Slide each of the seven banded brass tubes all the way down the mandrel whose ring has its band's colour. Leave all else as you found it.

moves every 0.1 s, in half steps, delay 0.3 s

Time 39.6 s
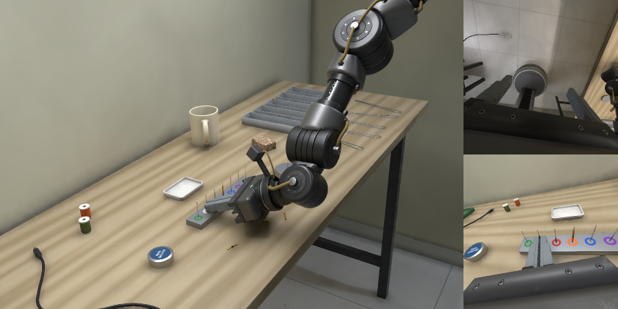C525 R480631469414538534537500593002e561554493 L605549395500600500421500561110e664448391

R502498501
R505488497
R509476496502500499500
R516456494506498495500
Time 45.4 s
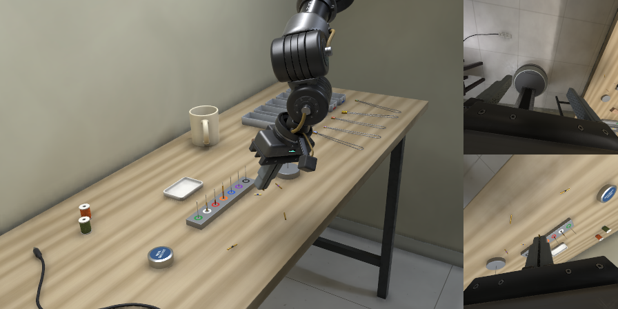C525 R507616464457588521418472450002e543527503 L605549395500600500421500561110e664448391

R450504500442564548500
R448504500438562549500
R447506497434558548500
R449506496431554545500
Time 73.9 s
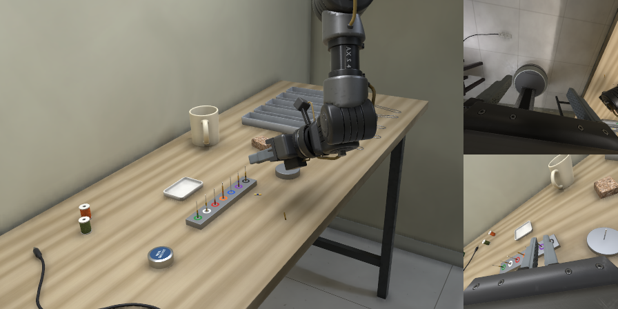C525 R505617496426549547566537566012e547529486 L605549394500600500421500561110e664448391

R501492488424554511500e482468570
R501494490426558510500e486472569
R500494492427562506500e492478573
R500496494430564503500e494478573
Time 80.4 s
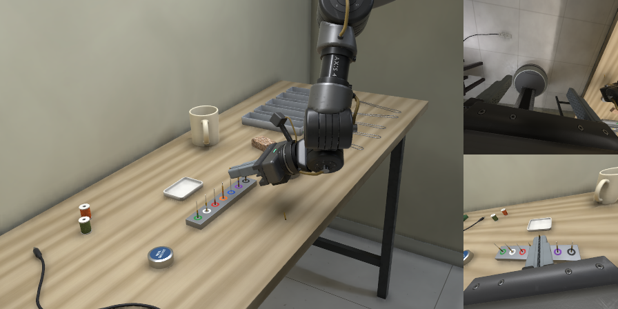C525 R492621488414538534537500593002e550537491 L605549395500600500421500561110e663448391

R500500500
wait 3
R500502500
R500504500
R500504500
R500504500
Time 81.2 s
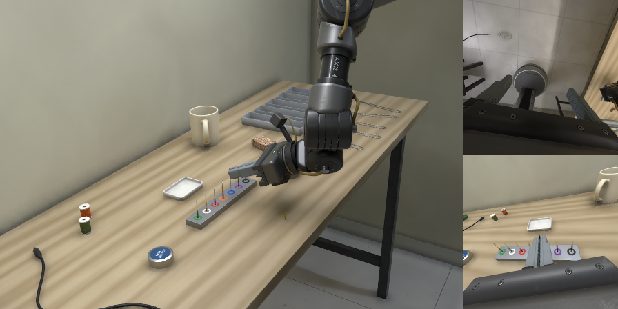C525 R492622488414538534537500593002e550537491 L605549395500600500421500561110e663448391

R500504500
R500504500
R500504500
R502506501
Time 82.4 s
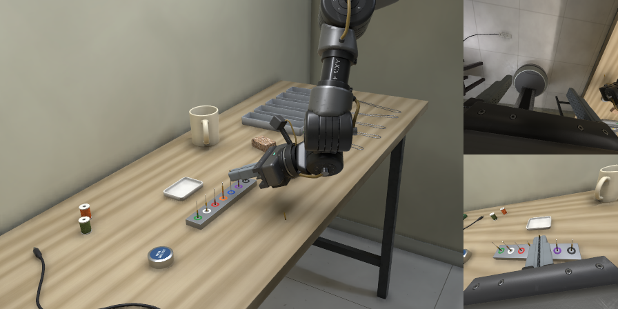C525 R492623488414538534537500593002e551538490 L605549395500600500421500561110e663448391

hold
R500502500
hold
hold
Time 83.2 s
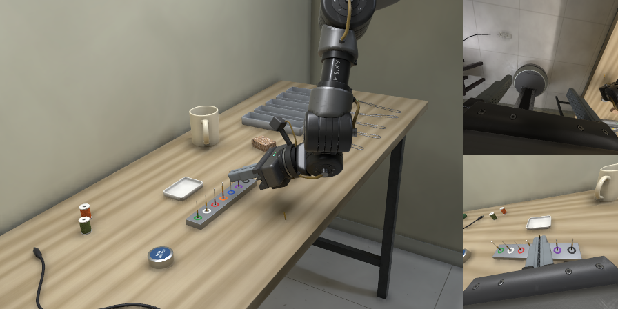C525 R492624488414538534537500593002e551539490 L605549395500600500421500561110e663448391

R500524500
R500522500
R502516501
R502508501
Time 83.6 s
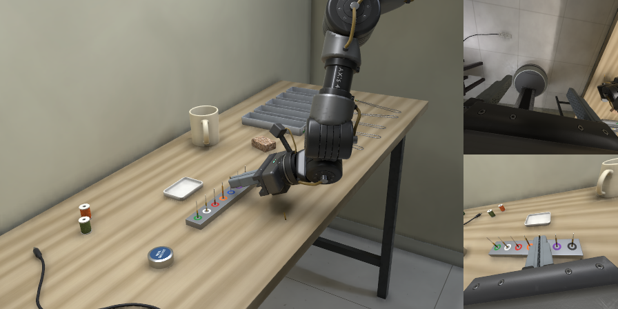C525 R492628488414537534536500593002e553541489 L605549395500600500421500561110e663448391

hold
hold
hold
R500500500500500500510
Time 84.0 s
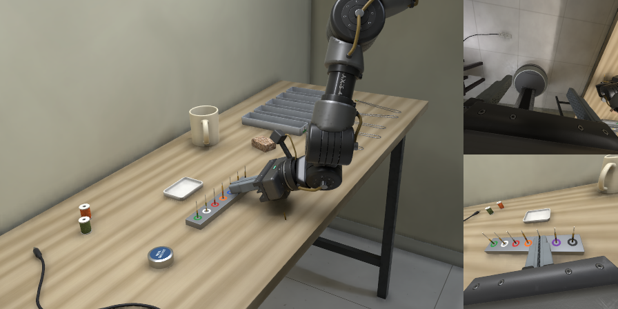C525 R492631488414537534536500593002e555544488 L605549395500600500421500561110e663448391

hold
hold
hold
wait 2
R505496497
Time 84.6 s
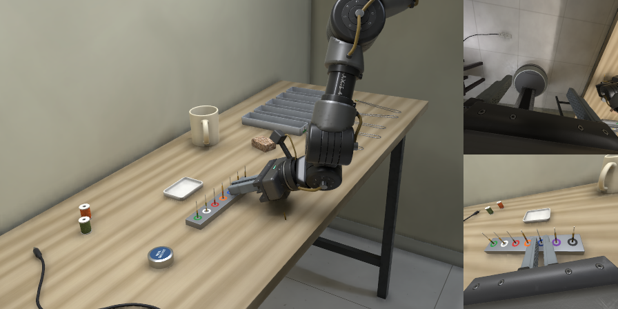C525 R492631488414538533536500593012e555544488 L605549395500600500421500561110e663448391

R512488495
R525478493501502498500
R537468486499502496500
R539466486497500495538
R530472490497500495500
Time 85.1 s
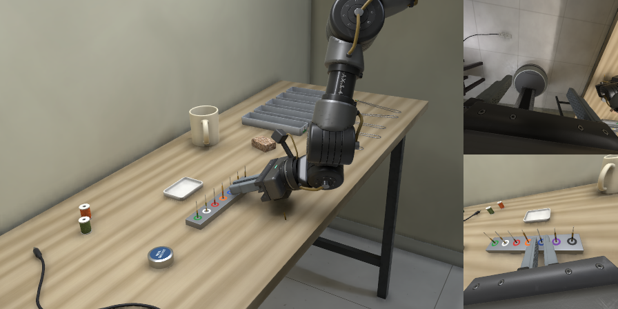C525 R493630487414538533536500593012e554544488 L605549395500600500421500561110e663448391

R521480492499500496500
R519482491499500496500
R527490485498500493500e498476464
R524488488498500493500e504454420
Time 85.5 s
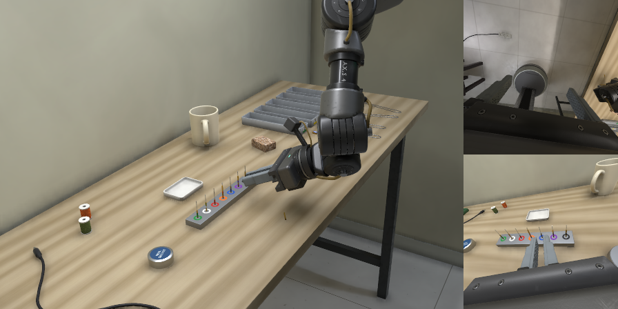C525 R501624485415541533536500593012e551540490 L605549395500600500421500561110e663448391

R523468492498502493500e498440429
R532458490496502491500e491438458
R534466491497502489500e493452475
R524478495498502491500e494464484
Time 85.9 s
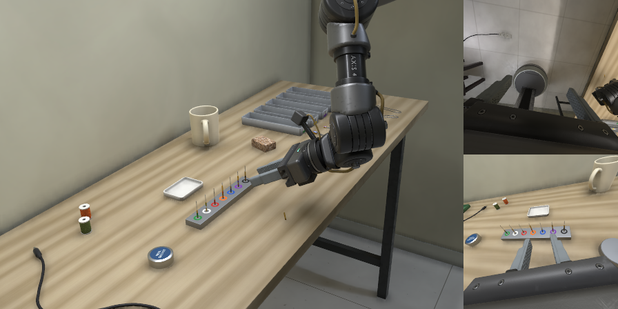C525 R506621482417546531535500594045e551534483 L605549395500600500421500561110e663448391

R511490499500502494500e496480493
hold
R500500500500500500500
hold
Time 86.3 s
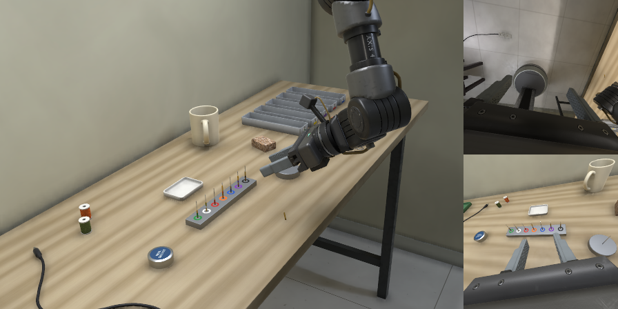C525 R512614480421552531536500593050e549523476 L605549395500600500421500561110e664448391

hold
hold
hold
hold
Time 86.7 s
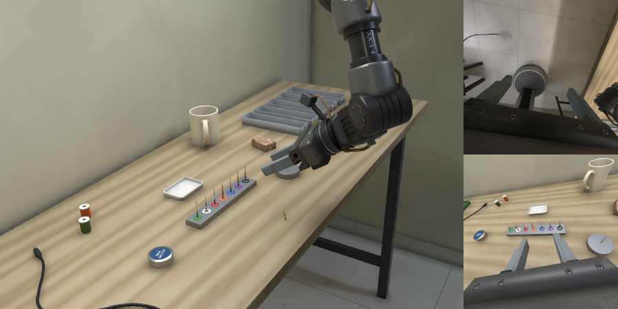C525 R512614480421553531536500593050e549522476 L605549395500600500421500561110e664448391

hold
hold
hold
hold
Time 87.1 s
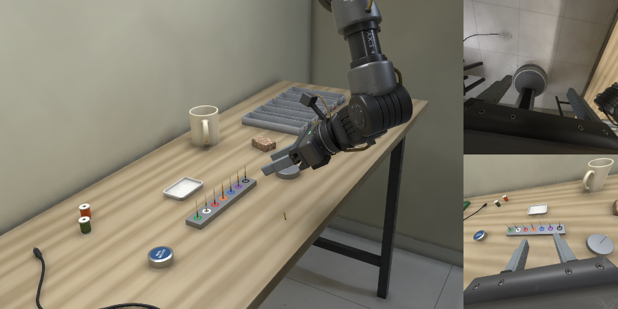C525 R512614480421553531536500593050e549522476 L605549395500600500421500561110e664448391

hold
hold
hold
hold
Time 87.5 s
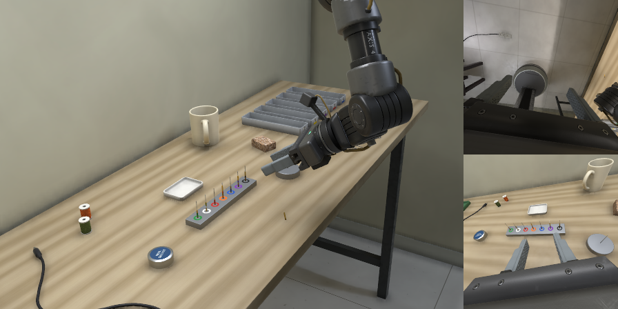C525 R512613480421553531536500593050e549522476 L605549395500600500421500561110e664448391

done
